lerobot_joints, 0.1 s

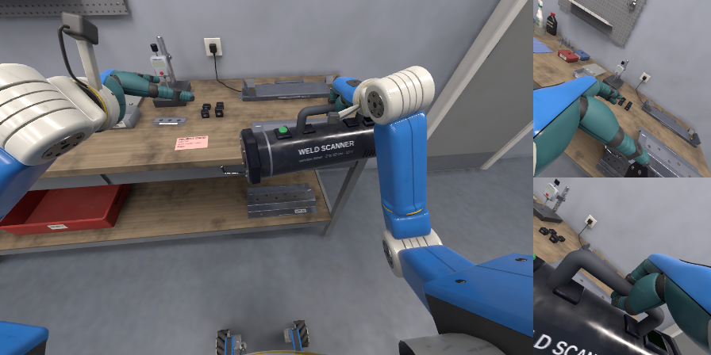R joints 33 23 3 126 15 -97 18, 604 -223 1158, 41 1 -91, 91 0 41, 0, tips 15 39 124, 21 46 124, 5 43 122. L joints 44 55 -14 142 36 -92 133, 540 135 1270, 61 -69 -39, -72 -68 9, 96, tips 15 12 123, 21 -106 124, 4 -106 125. Torso joints 669. Base. Head -6 48. Camera 140 -5 1456, 66 -7 -75, -10 -99 0
{"right_j1.pos": 33.0, "right_j2.pos": 23.0, "right_j3.pos": 2.9, "right_j4.pos": 126.4, "right_j5.pos": 15.0, "right_j6.pos": -96.6, "right_j7.pos": 17.6, "right_grip.pos": 0, "right_thumb_x.pos": 14.5, "right_thumb_y.pos": 39.2, "right_thumb_z.pos": 123.6, "right_index_x.pos": 21.0, "right_index_y.pos": 46.1, "right_index_z.pos": 124.2, "right_middle_x.pos": 5.1, "right_middle_y.pos": 42.6, "right_middle_z.pos": 122.1, "left_j1.pos": 44.5, "left_j2.pos": 55.2, "left_j3.pos": -14.4, "left_j4.pos": 142.2, "left_j5.pos": 35.8, "left_j6.pos": -92.4, "left_j7.pos": 132.7, "left_grip.pos": 100, "left_thumb_x.pos": 15.1, "left_thumb_y.pos": 11.9, "left_thumb_z.pos": 123.1, "left_index_x.pos": 21.2, "left_index_y.pos": -105.6, "left_index_z.pos": 124.3, "left_middle_x.pos": 4.1, "left_middle_y.pos": -106.2, "left_middle_z.pos": 125.3, "t1.pos": 668.5, "forward.pos": 0.0, "left.pos": 0.0, "turn_left.pos": 0.0, "pan.pos": -6.0, "tilt.pos": 48.0}

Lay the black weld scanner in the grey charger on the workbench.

{"right_j1.pos": 34.5, "right_j2.pos": 23.2, "right_j3.pos": 3.2, "right_j4.pos": 126.9, "right_j5.pos": 15.6, "right_j6.pos": -99.2, "right_j7.pos": 18.0, "right_grip.pos": 0, "right_thumb_x.pos": 18.9, "right_thumb_y.pos": 69.7, "right_thumb_z.pos": 109.3, "right_index_x.pos": 18.2, "right_index_y.pos": 26.1, "right_index_z.pos": 113.6, "right_middle_x.pos": 4.7, "right_middle_y.pos": 38.5, "right_middle_z.pos": 119.5, "left_j1.pos": 44.5, "left_j2.pos": 55.2, "left_j3.pos": -14.4, "left_j4.pos": 142.2, "left_j5.pos": 35.8, "left_j6.pos": -92.4, "left_j7.pos": 132.7, "left_grip.pos": 100, "left_thumb_x.pos": 15.1, "left_thumb_y.pos": 11.9, "left_thumb_z.pos": 123.1, "left_index_x.pos": 21.2, "left_index_y.pos": -105.6, "left_index_z.pos": 124.3, "left_middle_x.pos": 4.1, "left_middle_y.pos": -106.1, "left_middle_z.pos": 125.3, "t1.pos": 669.4, "forward.pos": 0.0, "left.pos": 0.0, "turn_left.pos": 0.0, "pan.pos": -6.0, "tilt.pos": 48.0}
